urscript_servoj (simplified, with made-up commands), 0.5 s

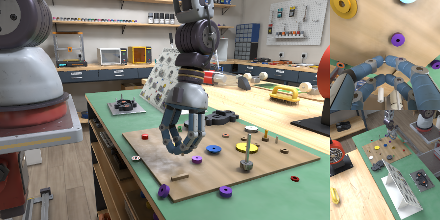R joints 13 35 136 -27 22 73, 526 -114 56, -23 -13 -97, 50 -87 0, 1, tips 19 -9 146, 18 8 147, -18 6 145, -18 -6 145. Torso joints 520. Base. Camera 288 -566 289, 39 88 -27, 91 -41 0
servoj([0.2218, 0.6121, 2.3747, -0.4717, 0.3915, 1.2818])
rq_move(253)
set_thumb([0.019, -0.009, 0.146])
set_index([0.018, 0.008, 0.147])
set_middle([-0.018, 0.006, 0.145])
set_ring([-0.018, -0.006, 0.145])
set_torso([0.520])
set_base([0.000, 0.000, 0.0000])

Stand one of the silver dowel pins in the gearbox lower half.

servoj([0.1745, 0.5419, 2.3827, -0.3800, 0.4534, 1.2420])
rq_move(255)
set_thumb([0.019, 0.001, 0.142])
set_index([0.018, -0.006, 0.140])
set_middle([-0.018, -0.005, 0.140])
set_ring([-0.018, 0.005, 0.140])
set_base([0.000, 0.000, -0.0001])
